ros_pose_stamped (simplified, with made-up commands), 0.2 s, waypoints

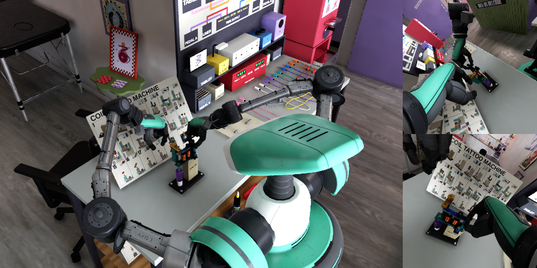R 463 -146 1068, 11 21 -97, 99 -1 11, 3, tips 16 34 124, 16 59 126, 6 45 63, -10 43 56, -22 42 51. L 485 1 1146, 0 -4 -100, 23 97 -4, 9, tips 15 -30 124, 15 -64 126, 7 -44 74, -10 -40 66, -21 -39 59. Base. Camera -223 566 1950, 51 -56 -65, -74 -67 0
right_pose: {position: {x: 0.4633, y: -0.1463, z: 1.0677}, orientation: {x: -0.701, y: -0.703, z: -0.114, w: 0.035}}
right_gripper: {position: 0.0031}
right_thumb: {thumb_x: 0.0156, thumb_y: 0.0341, thumb_z: 0.1240}
right_index: {index_x: 0.0163, index_y: 0.0594, index_z: 0.1257}
right_middle: {middle_x: 0.0065, middle_y: 0.0450, middle_z: 0.0629}
right_ring: {ring_x: -0.0100, ring_y: 0.0431, ring_z: 0.0558}
right_little: {little_x: -0.0222, little_y: 0.0421, little_z: 0.0510}
left_pose: {position: {x: 0.4854, y: 0.0007, z: 1.1463}, orientation: {x: 0.116, y: 0.993, z: -0.019, w: 0.000}}
left_gripper: {position: 0.0092}
left_thumb: {thumb_x: 0.0153, thumb_y: -0.0299, thumb_z: 0.1242}
left_index: {index_x: 0.0150, index_y: -0.0640, index_z: 0.1257}
left_middle: {middle_x: 0.0065, middle_y: -0.0442, middle_z: 0.0739}
left_ring: {ring_x: -0.0101, ring_y: -0.0398, ring_z: 0.0660}
left_little: {little_x: -0.0211, little_y: -0.0386, little_z: 0.0591}
base: {forward: 0.0000, left: 0.0000, turn_left: 0.000}

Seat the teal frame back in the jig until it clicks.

right_pose: {position: {x: 0.4632, y: -0.1465, z: 1.0674}, orientation: {x: -0.700, y: -0.704, z: -0.115, w: 0.034}}
right_gripper: {position: 0.0013}
right_thumb: {thumb_x: 0.0155, thumb_y: 0.0331, thumb_z: 0.1240}
right_index: {index_x: 0.0163, index_y: 0.0604, index_z: 0.1257}
right_middle: {middle_x: 0.0064, middle_y: 0.0450, middle_z: 0.0630}
right_ring: {ring_x: -0.0104, ring_y: 0.0426, ring_z: 0.0560}
right_little: {little_x: -0.0218, little_y: 0.0422, little_z: 0.0510}
left_pose: {position: {x: 0.4852, y: 0.0007, z: 1.1463}, orientation: {x: 0.116, y: 0.993, z: -0.019, w: 0.000}}
left_gripper: {position: 0.0090}
left_thumb: {thumb_x: 0.0152, thumb_y: -0.0298, thumb_z: 0.1244}
left_index: {index_x: 0.0148, index_y: -0.0644, index_z: 0.1257}
left_middle: {middle_x: 0.0065, middle_y: -0.0440, middle_z: 0.0739}
left_ring: {ring_x: -0.0102, ring_y: -0.0398, ring_z: 0.0662}
left_little: {little_x: -0.0208, little_y: -0.0386, little_z: 0.0591}
base: {forward: 0.0001, left: 0.0000, turn_left: 0.000}
